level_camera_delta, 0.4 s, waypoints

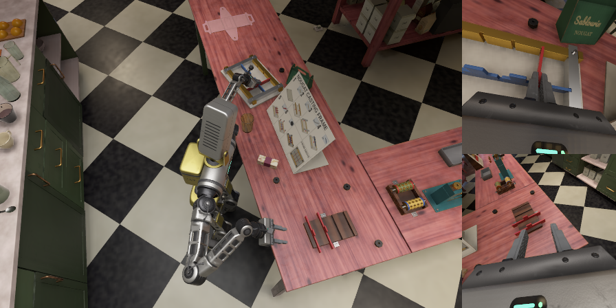R 189 1331 328, 85 53 -4, -4 0 -100, 46. L 139 1540 1439, 68 61 41, 52 0 -86, 5. Base. Camera 2547, -3 87 49, 100 3 0

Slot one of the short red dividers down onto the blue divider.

R500500500 L500503499500500500495
